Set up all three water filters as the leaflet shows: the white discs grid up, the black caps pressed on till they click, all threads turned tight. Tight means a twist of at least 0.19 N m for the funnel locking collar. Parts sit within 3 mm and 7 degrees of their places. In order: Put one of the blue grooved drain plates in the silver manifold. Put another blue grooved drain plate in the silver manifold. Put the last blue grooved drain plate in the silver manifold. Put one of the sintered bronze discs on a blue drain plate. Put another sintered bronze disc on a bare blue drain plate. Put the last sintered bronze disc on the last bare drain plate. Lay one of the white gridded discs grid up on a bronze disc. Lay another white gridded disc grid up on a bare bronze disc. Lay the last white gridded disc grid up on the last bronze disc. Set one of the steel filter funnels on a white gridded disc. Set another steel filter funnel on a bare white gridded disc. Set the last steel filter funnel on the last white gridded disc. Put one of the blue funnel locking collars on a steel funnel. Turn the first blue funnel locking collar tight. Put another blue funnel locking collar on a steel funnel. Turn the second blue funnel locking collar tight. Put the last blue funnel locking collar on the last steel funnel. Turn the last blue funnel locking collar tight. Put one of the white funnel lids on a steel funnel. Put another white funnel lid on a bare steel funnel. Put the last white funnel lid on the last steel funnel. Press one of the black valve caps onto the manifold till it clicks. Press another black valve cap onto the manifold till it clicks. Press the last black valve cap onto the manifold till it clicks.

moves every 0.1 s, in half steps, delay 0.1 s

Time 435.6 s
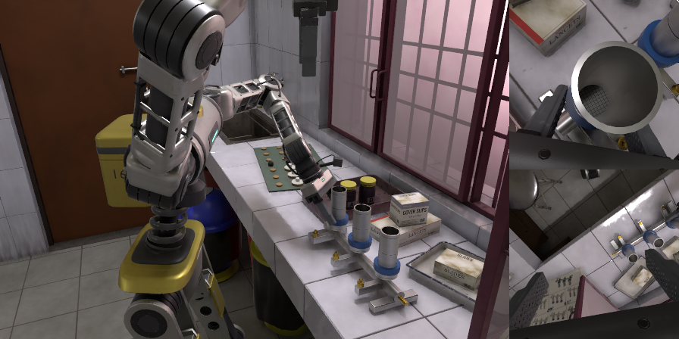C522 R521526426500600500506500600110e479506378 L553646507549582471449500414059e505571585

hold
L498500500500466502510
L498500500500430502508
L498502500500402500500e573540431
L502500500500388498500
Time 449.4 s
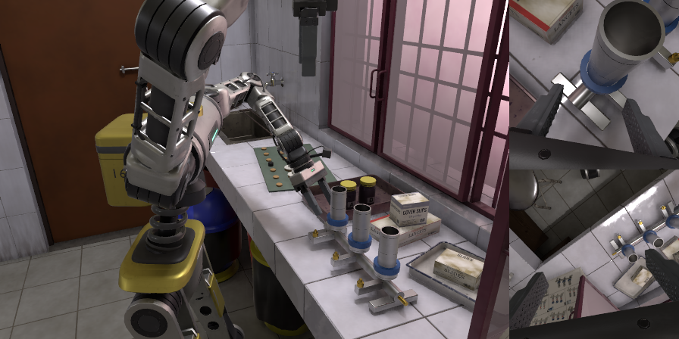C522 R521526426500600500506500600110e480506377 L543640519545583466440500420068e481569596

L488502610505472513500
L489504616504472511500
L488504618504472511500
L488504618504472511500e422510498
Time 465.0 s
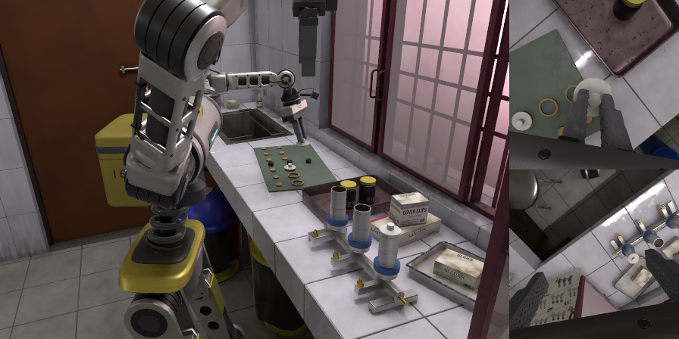C522 R521526426500600500506500600110e480506378 L537617586525596485447501415015e451566597

L522494390
L522494390
L522492390
L522492390
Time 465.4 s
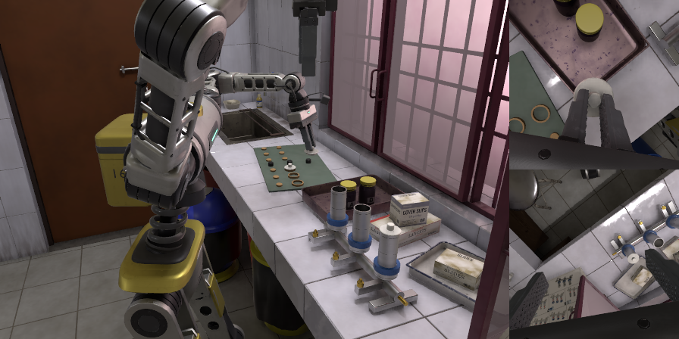C522 R521526426500600500506500600110e480506378 L542615563525596485447501415015e462566598

L522492390
L522492390
Re498500500 L522492390e596500482
L522492392
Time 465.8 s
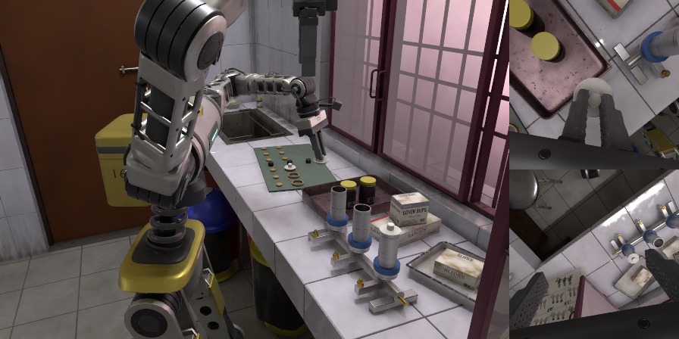C522 R521526426500600500506500600110e480506378 L547614539525596485447500415015e480567596

L522492392
L520494390
L522492390
L522492390
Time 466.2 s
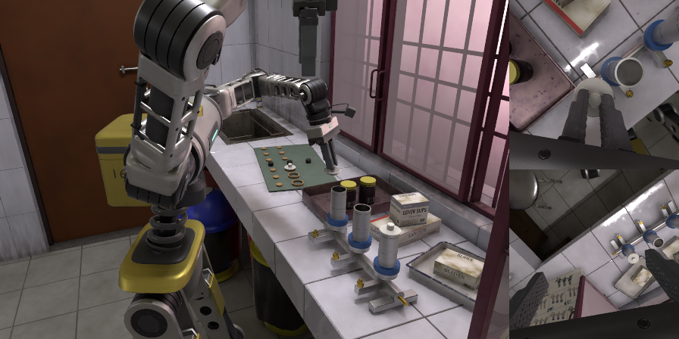C522 R521526426500600500506500600110e479506378 L552612516525596485447500415015e503567587

L522492390e592490428
L522494392e584488419
L521500394e575494415
L518508403e562502419
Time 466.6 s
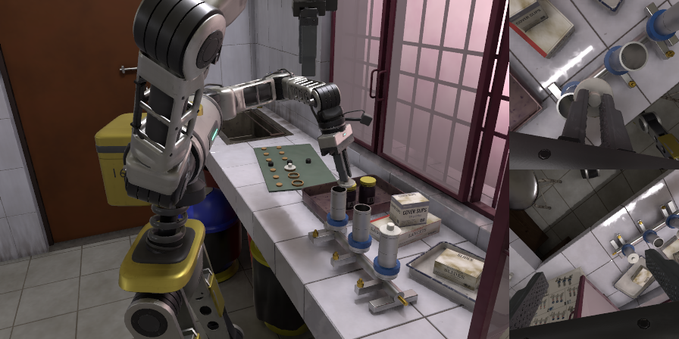C522 R521527425500600500506500600110e479506378 L556611493525596485447500415015e521565569

L513518430e540504442
L507526460
L503518485
hold
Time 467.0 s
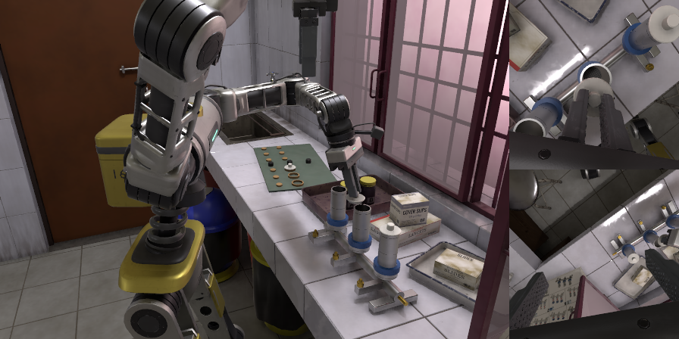C522 R521526426500600500506500600110e479506378 L558615482525596485448500415015e527566560

hold
hold
L509502494
L517506491
L520514488
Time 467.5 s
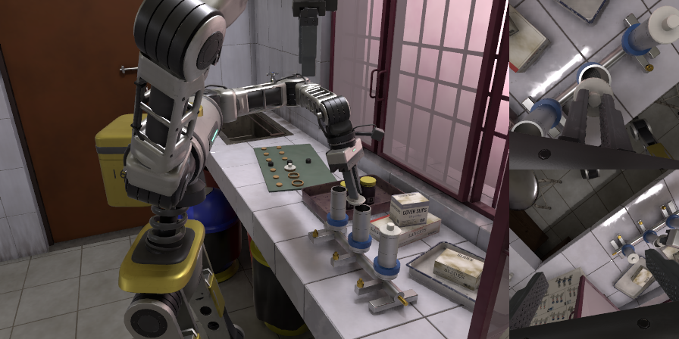C522 R521526426500600500506500600110e479506378 L560615481525595485447500415015e528567559

L517518491
L509520494
L504518497
hold
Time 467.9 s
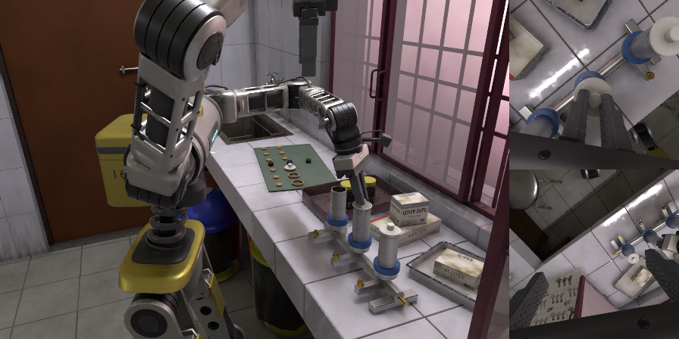C522 R521526426500600500506500600110e479506378 L562619480525596485447500415015e529569558

L500504500500500500515
hold
hold
hold
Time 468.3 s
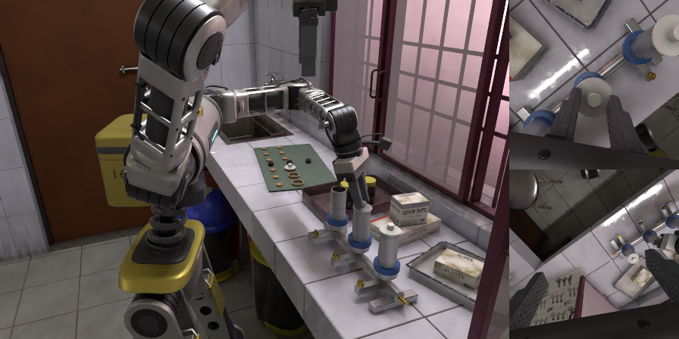C522 R521526426500600500506500600110e479506378 L562620480525596485447500415030e529569558

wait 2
L501482506
L503468516
L509478549
L518500584
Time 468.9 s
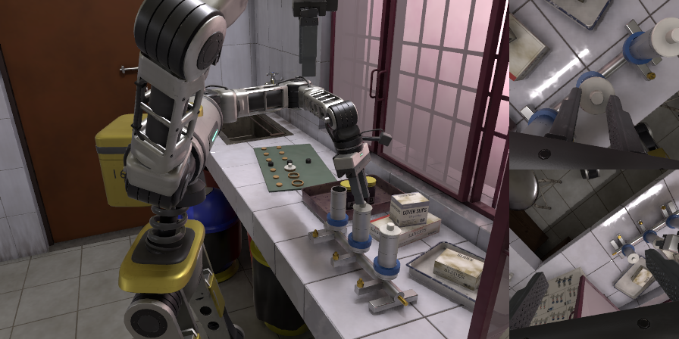C522 R521526425500600500506500600110e479506378 L563616482525595485447500415030e527567561

L522514606
L523518610
L521518610
L523518610
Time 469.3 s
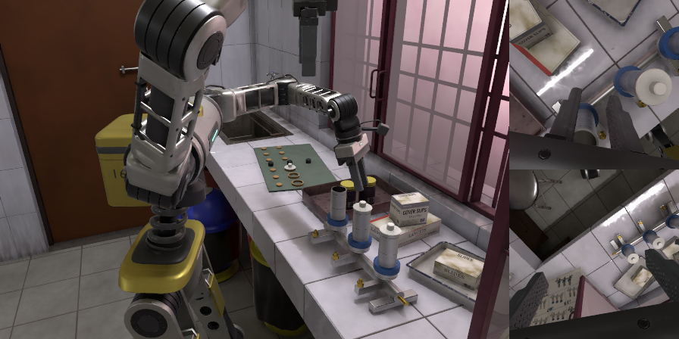C522 R521526426500600500506500600110e479506378 L567619504525596484447500415030e515570577

L523518612e444502549
L521518612e447496543
L517518611
L513518612
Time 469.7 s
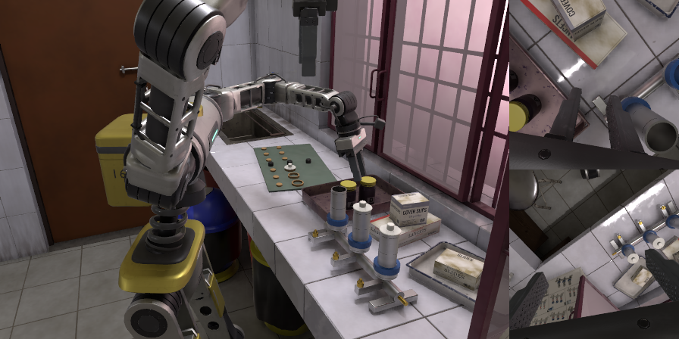C522 R521527426500600500506500600110e479506378 L572623528525596484447500415030e503570586

L507518613
L501518614
L492518611
L486518610
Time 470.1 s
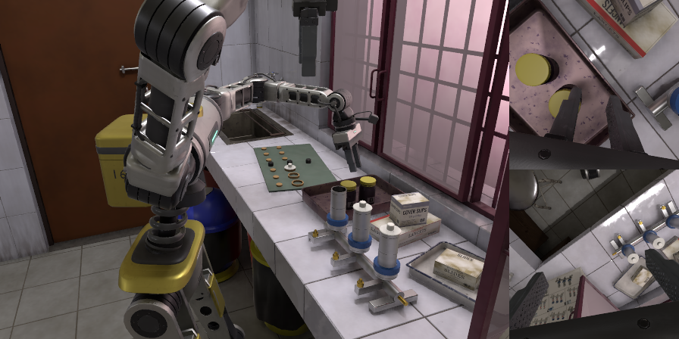C522 R521526426500600500506500600110e479506378 L573627552525596484447500415030e492571592

L478520610
L474520609
L465518606
L459518605
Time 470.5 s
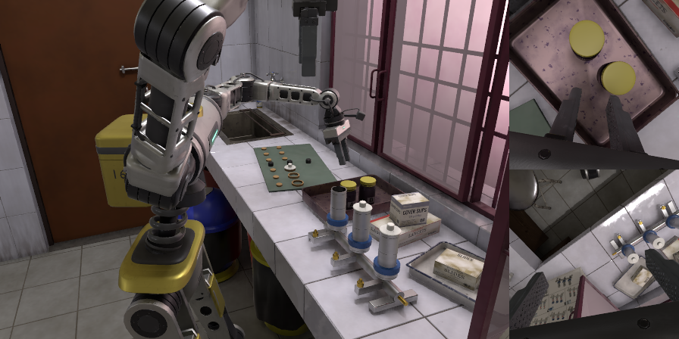C522 R521526426500600500506500600110e479506378 L568631576525596484447500415030e481570596

L452518603
L446518600
L440518595
L438518593
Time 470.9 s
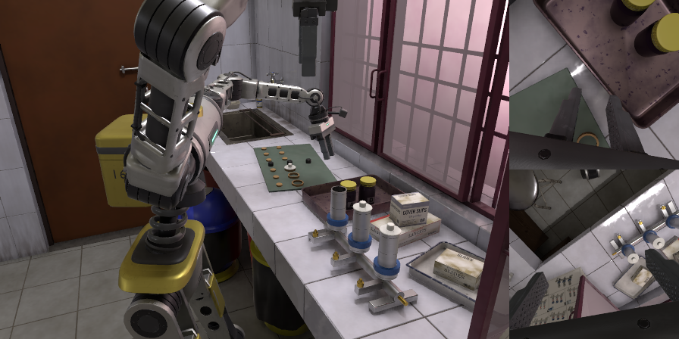C522 R521526426500600500506500600110e479506378 L555635600525595484447500415030e471569598

L436518591
L434518592
L434518592
L436518591
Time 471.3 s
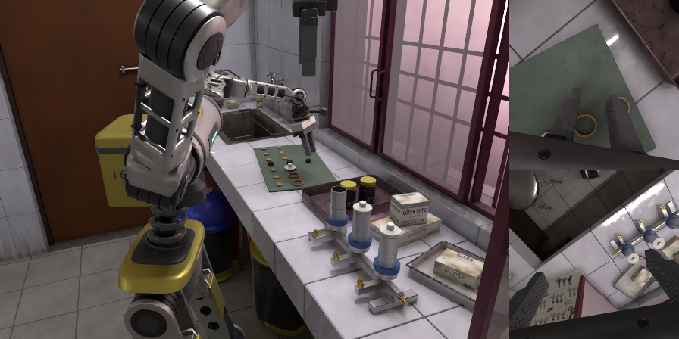C522 R521526426500600500506500600110e479506378 L543638617525595484447500415030e464567598

L437524587
L444530580
L460534556
L478534533
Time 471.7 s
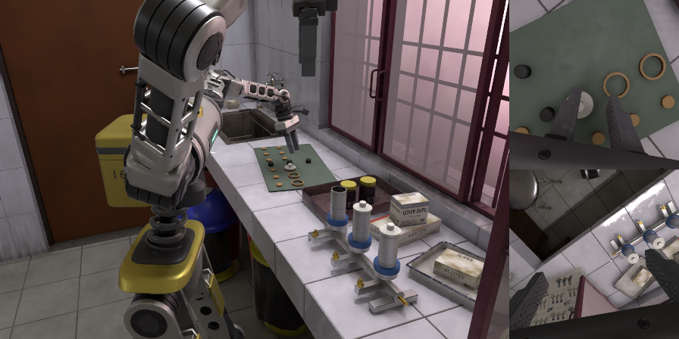C522 R521526426500600500506500600110e479506378 L530644635525595484448500415030e465568598

L490522514
hold
hold
hold
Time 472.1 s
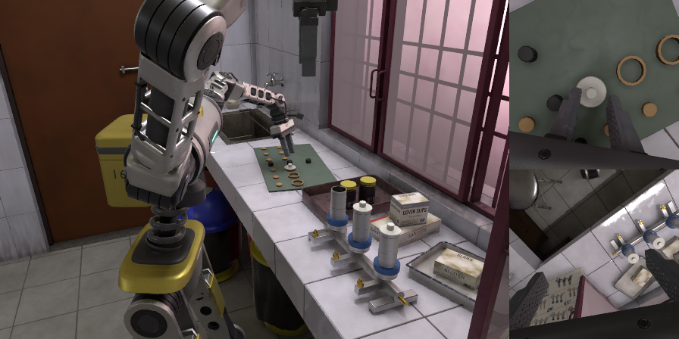C522 R521526426500600500506500600110e479506378 L528647637525596485447500415030e467569598

L500512500
L500528500
L500542500
L498548502
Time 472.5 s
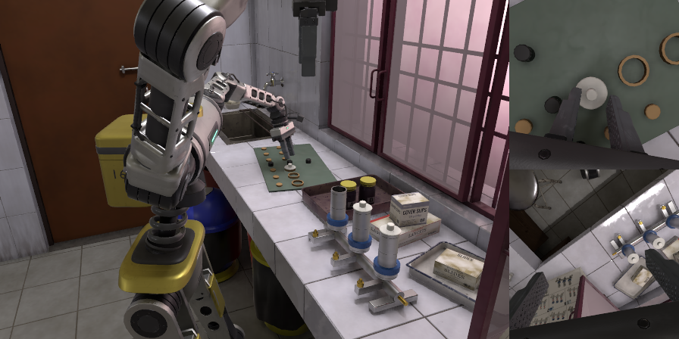C522 R521526426500600500506500600110e479506378 L528654637525596484447500415030e469570598

L498540502
L498528502
L498514502
L500506500
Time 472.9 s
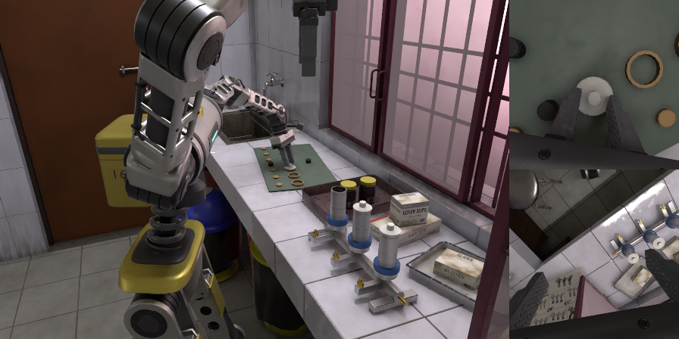C522 R521526426500600500506500600110e479506378 L528659638525596485447500415030e473573597

hold
hold
L500500500500500500480
hold
hold
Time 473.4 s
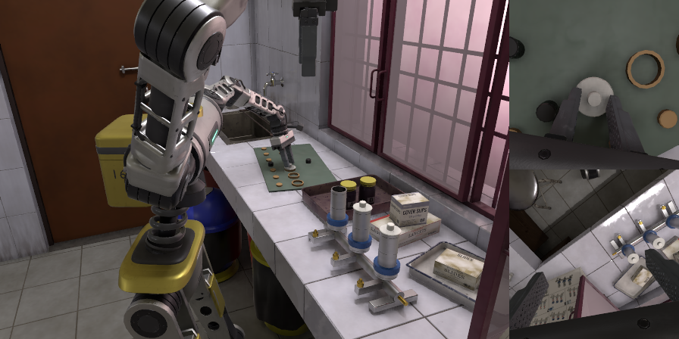C522 R521526426500600500506500600110e479506378 L528659638525596485447500415015e473573597

hold
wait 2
L500480500
L500458500
L500432500
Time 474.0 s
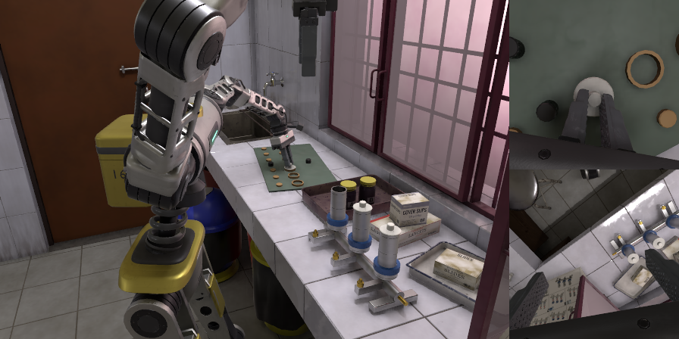C522 R521526426500600500506500600110e479506378 L528657638525596485447500415015e471571598

L501412496
L502398489
L502396479
L506404458
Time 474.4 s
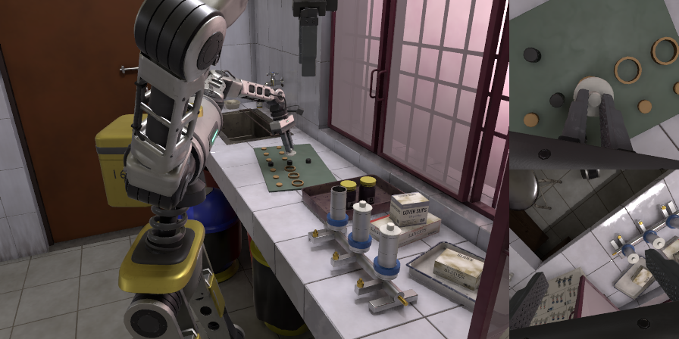C522 R521526426500600500506500600110e479506378 L528637636525596485447501415015e461565598

L511418437
L515438418498506500500
L516458403498510500500e469494496
L519476395498510500500
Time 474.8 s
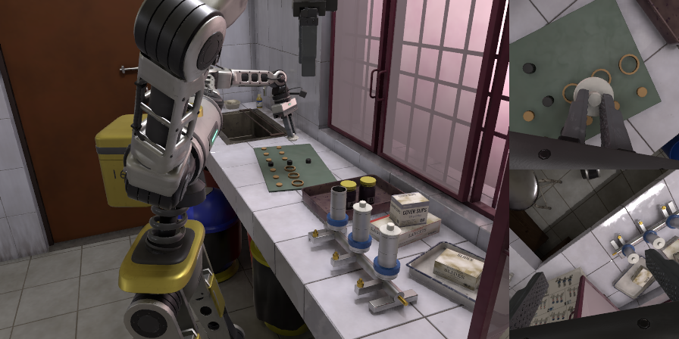C522 R521526425500600500506500600110e479506378 L531621622525596484445500416015e452562597

L518486391500508500500
L518490391500508500500
L518490391498508500500
L518490391498508500500
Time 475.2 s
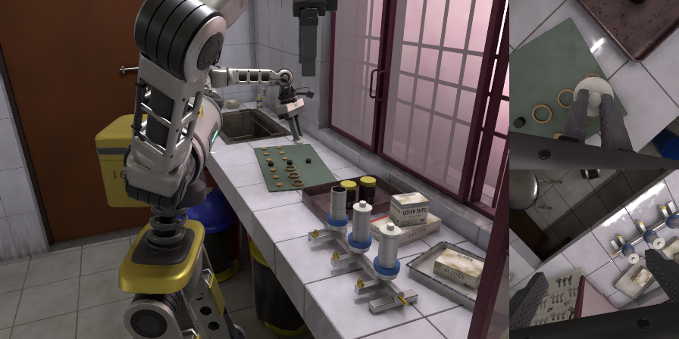C522 R521526426500600500506500600110e479506378 L535618596523596483440501420015e451561597

L518490391498508500500
L518490391498508500500
L518490391498508500500
L518490393500508500500
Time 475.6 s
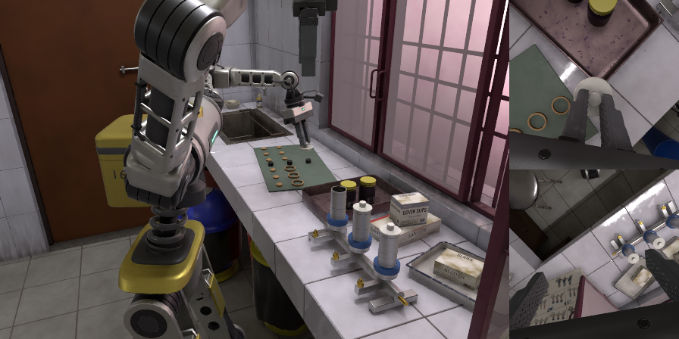C522 R521526426500600500506500600110e479506378 L538616575522596481436500423015e456562598

L518490393500508500500
L518490391500508500500
L518490391498508500500
L518488391498508500500
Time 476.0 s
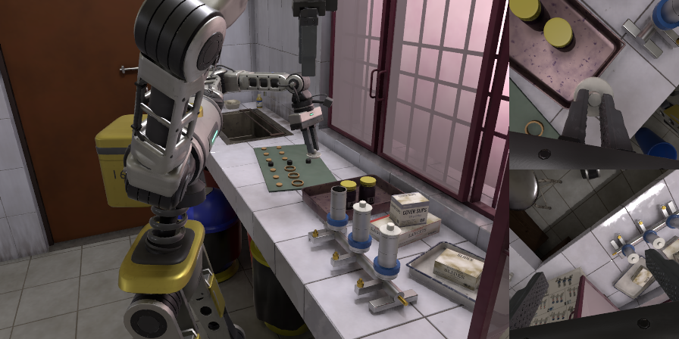C522 R521526426500600500506500600110e479506378 L542614552521596481431500427015e470567598

L516488393500508500500e593524485
L516490393500508498500
L518492393500508498500
L517498395498508500500
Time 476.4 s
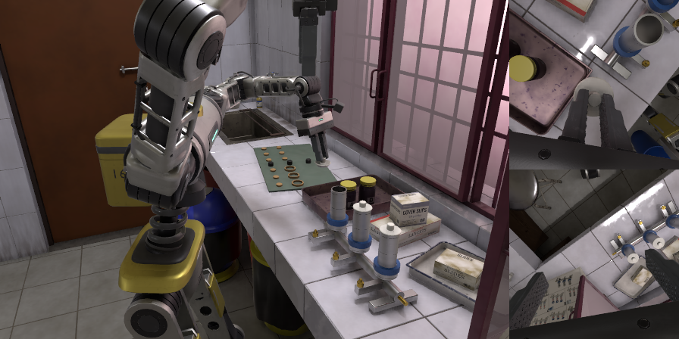C522 R521526426500600500506500600110e479506378 L546612529520596479427500431015e491572593

L516504403498506500500
L511516431500504500500
L507524460
L501518486
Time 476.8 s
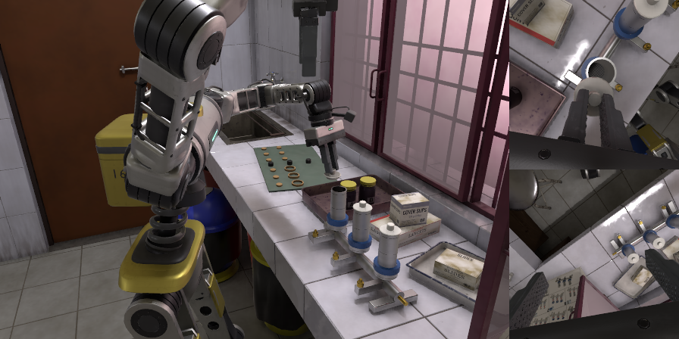C522 R521526425500600500506500600110e479506378 L549614512519596478425500434015e505577585

L499508496
hold
hold
L507500493
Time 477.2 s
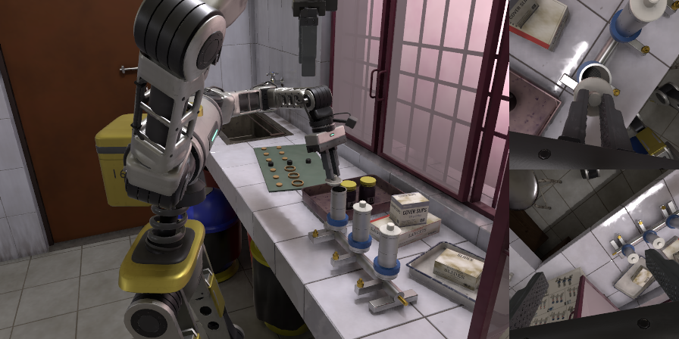C522 R521526426500600500506500600110e479506378 L549615511519596478425500434015e505577585

L514504485
L515512483e518502486
L514518485e514500489
L509518492
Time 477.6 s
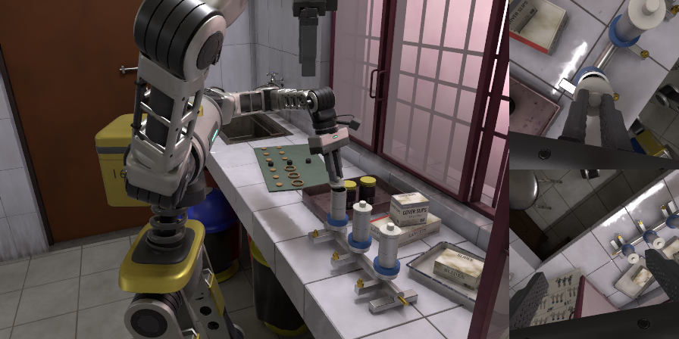C522 R521527425500600500506500600110e479506378 L552618507519596478425500434015e508577582

L504516497
L500510500
L500504500500500500515
hold
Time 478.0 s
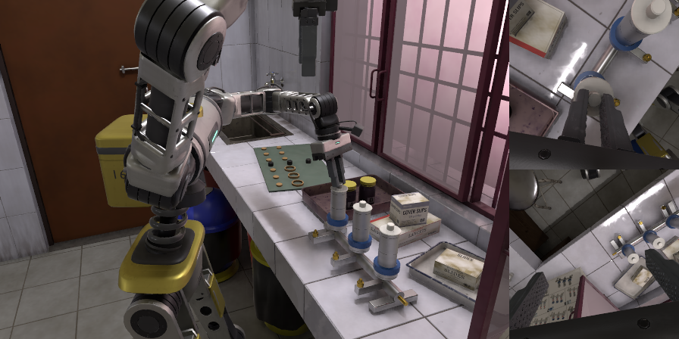C522 R521526426500600500506500600110e479506378 L553620507520596478425500434015e508578582

hold
hold
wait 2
L499484504
L496470513
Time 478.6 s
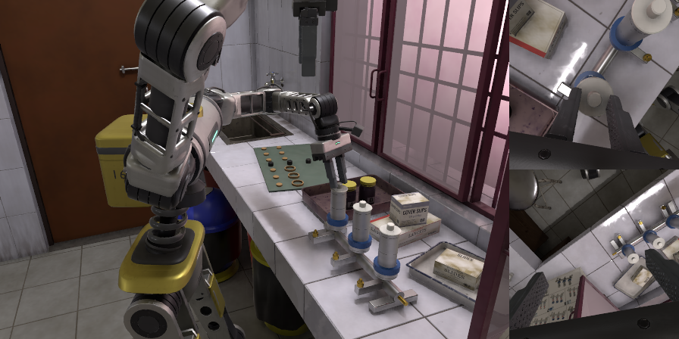C522 R521526426500600500506500600110e479506378 L553620507519596478425500434030e508578582

L487482541500492498500
L477506572500486498500
L471520593498482498500
L468524602498482498504
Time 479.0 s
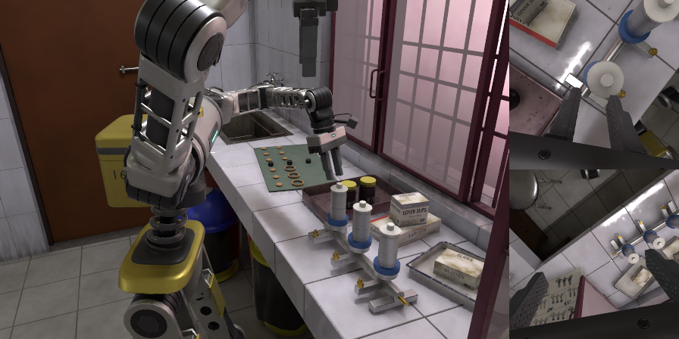C522 R521526425500600500506500600110e479506378 L549618518522595479429501429030e495575591

L469526604499482496500
L468526602499480496500
L468526602500480498500
L469524604500482498500
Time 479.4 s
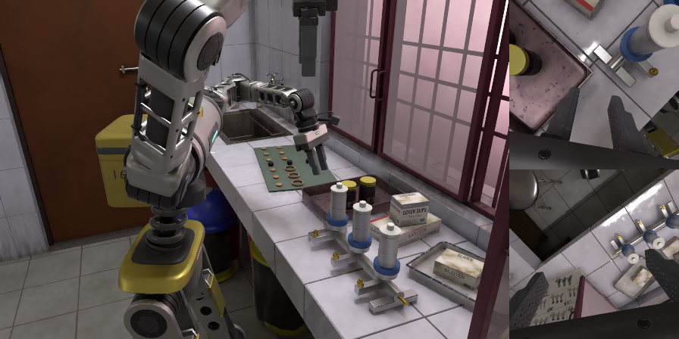C522 R521526426500600500506500600110e479506378 L542624542528594482442501419034e471568598

L471524603500482498500
L471526603499480496500
L468526602497480496500e423466490
L467526604500482498500e435474488
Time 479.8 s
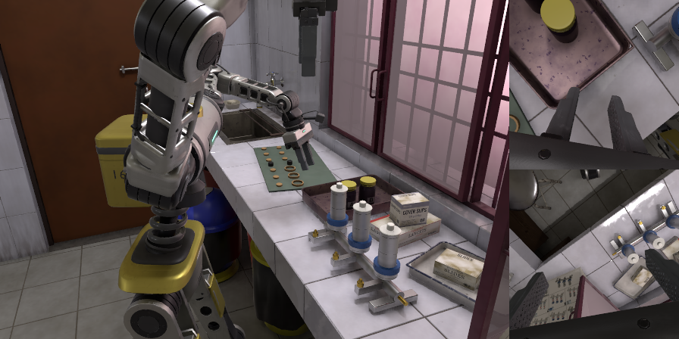C522 R521526426500600500506500600110e479506378 L536629562532594485452502412034e452559597

L469524604500482498500e447480488
L469526604500482498500
L469524604499480496500
L469526604499480496500
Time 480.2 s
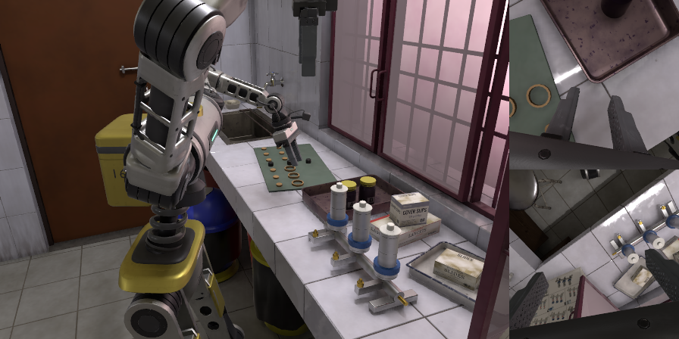C522 R521526426500600500506500600110e479506378 L529634584535593488464502407034e442555594

L469526604500482498500
L469524604500482498500e481510495
L468524602499480496500
L468524602499480496500
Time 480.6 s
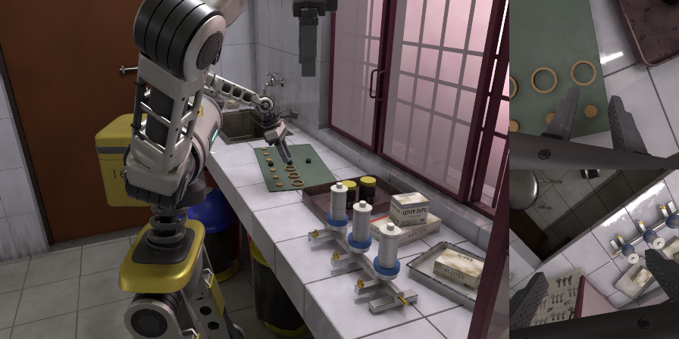C522 R521527425500600500506500600110e479506378 L522639606539592493478502403034e438556593

L469526604500482498500
L469526604500482498500
L470526601499478496500
L469526597499476496500e514532508
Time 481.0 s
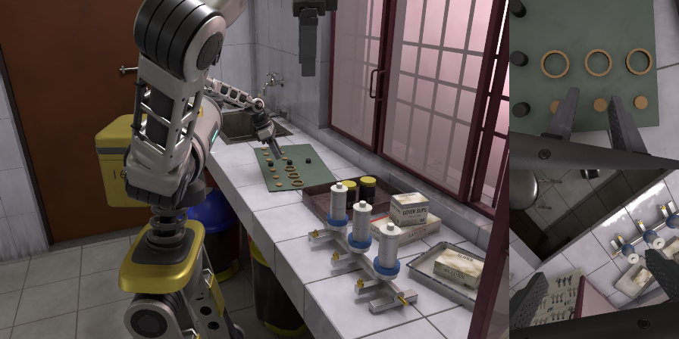C522 R521526426500600500506500600110e479506378 L515645628541591497492501400034e440561594

L472530589500480498500e520536508
L476534578500486498500
L484536554
L490534532
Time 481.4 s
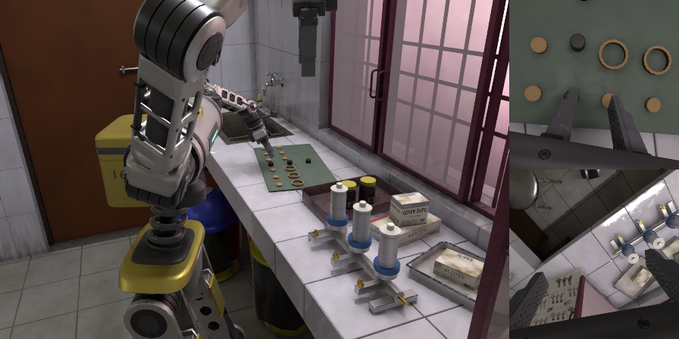C522 R521526426500600500506500600110e479506378 L509651646543590502505500400034e445568596

L496522513
L499508504
L500500500
hold
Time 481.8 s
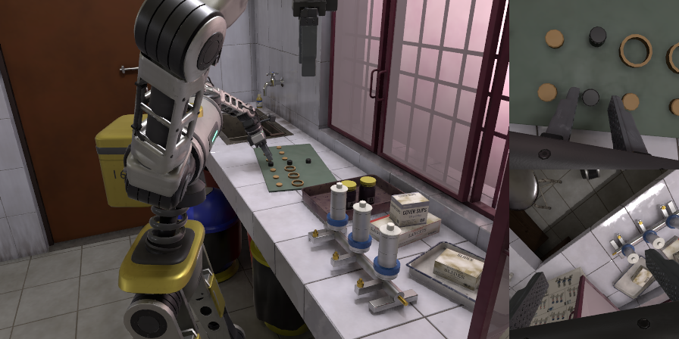C522 R521526426500600500506500600110e479506378 L509655648543590502505500400034e448570597

L500502500
L500514502
L500526502
L500532502
L500530502
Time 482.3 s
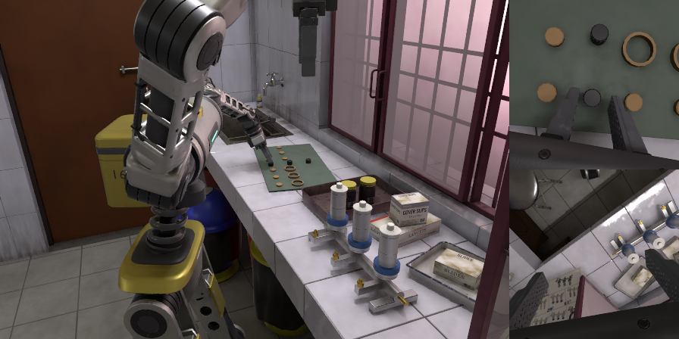C522 R521526426500600500506500600110e479506378 L509659649543590502505500400034e450572597

L500516502
hold
L500500500
L500500500500500500476
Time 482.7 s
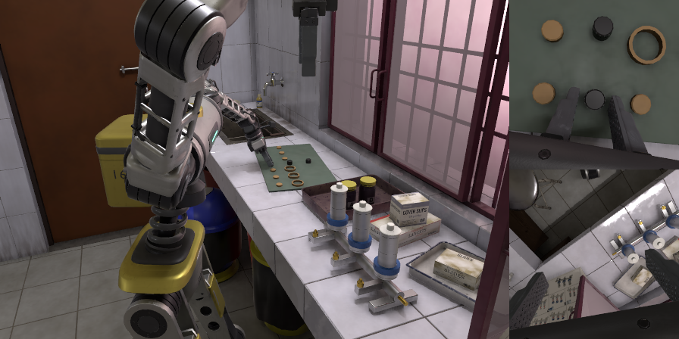C522 R521526426500600500506500600110e479506378 L509662649543590502505500400034e452573597

hold
L500500500
hold
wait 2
L500482500
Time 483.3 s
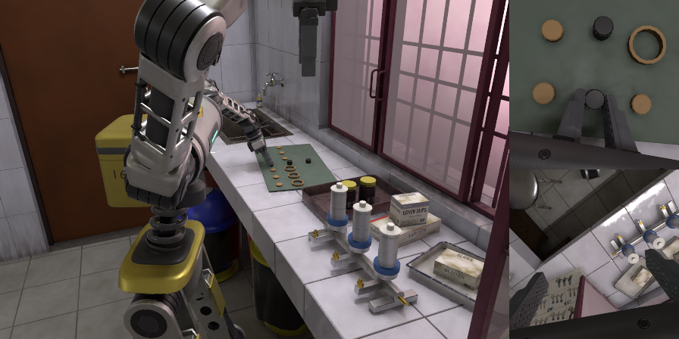C522 R521526426500600500506500600110e479506378 L509662649543590502505500400021e452573597

L500460500
L498432498
L500410498
L500396500
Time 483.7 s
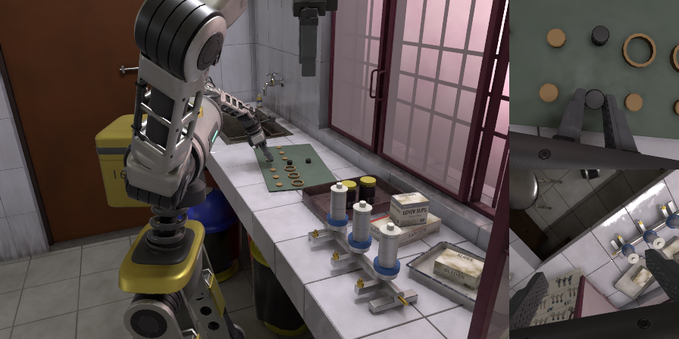C522 R521526426500600500506500600110e479506378 L508649649543590502505500400021e445567596

L502392498e466468490
L504392491e467468488
L510394480e469466486
L518408456500504500500e471466485
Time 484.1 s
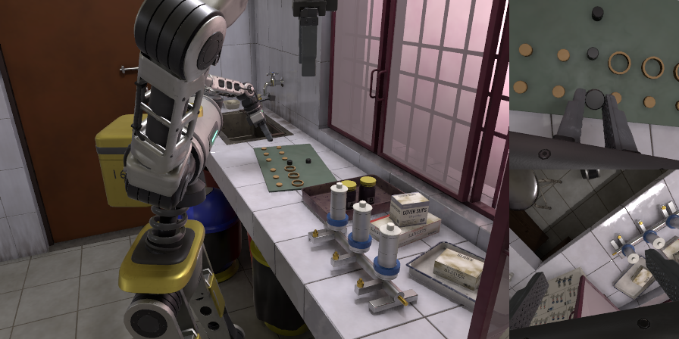C522 R521526426500600500506500600110e479506378 L509628648543590503505501400021e438559594

L528424434500508500500e473470485
L537450416498512500500e479478488
L541472403498516500500
L542490398498518500500
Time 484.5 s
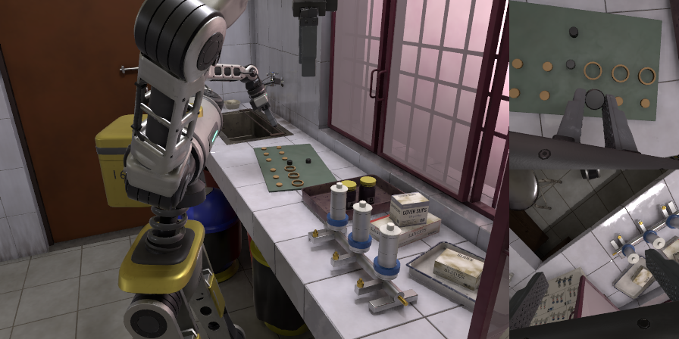C522 R521526425500600500506500600110e479506378 L515614633543590500498501400021e434554591

L542498397500516498500
L544500396500514498500
L544500396498514500500e511496504
L542502397498514500500e520502508
